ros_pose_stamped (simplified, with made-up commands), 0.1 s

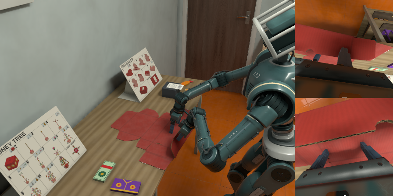R 523 -51 796, 17 -1 -99, 8 100 0, 100. L 447 110 847, 45 -4 -89, 11 99 1, 0. Base. Camera 129 1234 1763, 35 -79 -49, -92 -39 -3
right_pose: {position: {x: 0.5230, y: -0.0513, z: 0.7961}, orientation: {x: 0.041, y: 0.995, z: -0.004, w: 0.086}}
right_gripper: {position: 0.1001}
left_pose: {position: {x: 0.4472, y: 0.1104, z: 0.8466}, orientation: {x: 0.054, y: 0.971, z: -0.008, w: 0.234}}
left_gripper: {position: 0.0000}
base: {forward: 0.0000, left: 0.0000, turn_left: 0.000}

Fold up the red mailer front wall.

right_pose: {position: {x: 0.5204, y: -0.0565, z: 0.7761}, orientation: {x: 0.049, y: 0.996, z: -0.009, w: 0.078}}
right_gripper: {position: 0.1003}
left_pose: {position: {x: 0.4123, y: 0.1214, z: 0.8508}, orientation: {x: 0.051, y: 0.975, z: -0.005, w: 0.215}}
base: {forward: -0.0001, left: 0.0000, turn_left: 0.000}
